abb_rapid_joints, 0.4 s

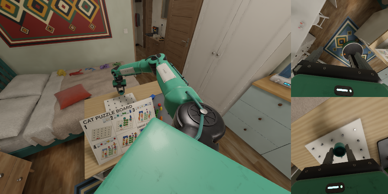R joints 90 51 -115 62 -77 68 -126, 688 -512 108, 1 1 -100, -71 -70 -1, 39. L joints 141 67 -125 99 110 -100 28, 519 460 447, 0 0 -100, 0 -100 0, 110. Torso joints 737. Base. Head -55 43. Camera 103 -68 696, 42 -60 -68, -82 -57 0
T_ROB_R: MoveAbsJ [90.1,50.6,-115.0,61.8,-77.2,67.6,-126.0], vmax, fine, tool0;
T_ROB_R: g_MoveTo 39.1;
T_ROB_L: MoveAbsJ [141.4,67.4,-125.2,99.3,109.8,-100.1,27.8], vmax, fine, tool0;
T_ROB_L: g_MoveTo 110.0;
Set_torso [736.9];
Set_base [0.0,0.0,0.0];
Set_head [-55.1,43.0];

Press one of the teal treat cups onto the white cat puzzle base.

T_ROB_R: MoveAbsJ [85.0,43.7,-113.6,53.0,-75.7,65.7,-127.7], vmax, fine, tool0;
T_ROB_R: g_MoveTo 29.3;
T_ROB_L: MoveAbsJ [141.5,67.5,-125.2,99.4,109.8,-100.2,27.8], vmax, fine, tool0;
